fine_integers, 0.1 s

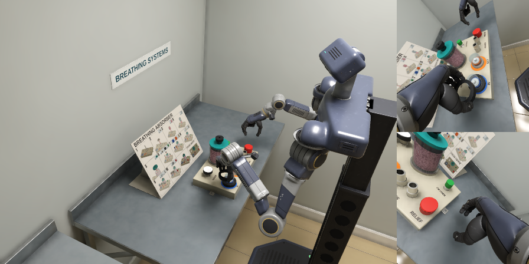R 413 -280 929, 0 1 -100, 97 25 0, 50, tips 15 14 124, 24 79 125, 7 80 125, -9 40 66, -21 39 59. L 394 133 958, 0 0 -100, -50 87 0, 60, tips 15 -9 124, 21 -83 125, 4 -85 125, -13 -80 121, -27 -88 110. Base. Camera 51 1197 1928, 35 -75 -56, -90 -44 3
41295,-27990,92854,-19210,-24790,-104,5025,1546,1417,12444,2370,7925,12515,651,7961,12489,-947,4015,6592,-2144,3938,5908,39432,13301,95813,8091,-30314,-44,5987,1506,-922,12427,2136,-8296,12535,383,-8523,12540,-1280,-7961,12126,-2739,-8820,10953,0,0,0

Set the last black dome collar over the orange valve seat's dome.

41301,-27996,92847,-19206,-24789,-102,5028,1534,1431,12445,2409,7949,12517,653,7944,12485,-952,4049,6542,-2130,3935,5834,39203,8172,96867,7168,-30576,67,4490,1481,-2953,12169,2021,-7173,12453,361,-7775,12438,-1189,-7721,12174,-2748,-8938,10947,-7,-8,-5
